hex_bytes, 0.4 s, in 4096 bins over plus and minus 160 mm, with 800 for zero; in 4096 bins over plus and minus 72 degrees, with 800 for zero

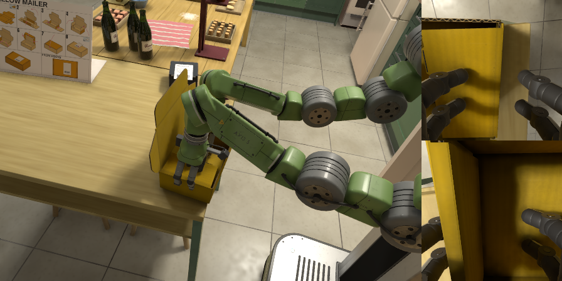R 58 739 743, 0 100 3, -31 3 -95, 63, tips 18 -40 147, 18 39 146, -18 41 146, -18 -40 147. L 0 662 535, -5 100 2, -32 0 -95, 51, tips 18 34 147, 18 -32 146, -18 -37 147, -18 35 146. Base. Camera 1538, 6 70 71, 100 -9 0

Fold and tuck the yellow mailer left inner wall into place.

8027FB8008008008005DD80080080080080C8088007EF7FD8008008008147E09348008008008478008008008007E58058008257FF800800800800800800
